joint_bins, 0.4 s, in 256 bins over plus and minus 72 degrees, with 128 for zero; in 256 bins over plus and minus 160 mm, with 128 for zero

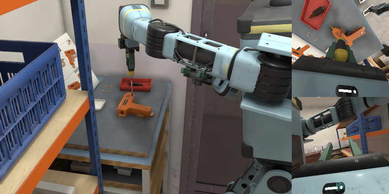R joints 4 10 -27 127 -73 47 -76, 275 34 1119, 10 90 42, 99 -11 1, 52. L joints 105 -8 -94 41 -84 91 -87, 560 -36 1074, 0 2 -100, -70 72 1, 29. Torso joints 507. Base. Camera 15 989 1571, 36 -79 -49, -91 -42 0

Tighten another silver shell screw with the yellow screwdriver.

128 128 128 128 128 128 128 121 127 127 130 127 126 128 39 0 128 128 128 128
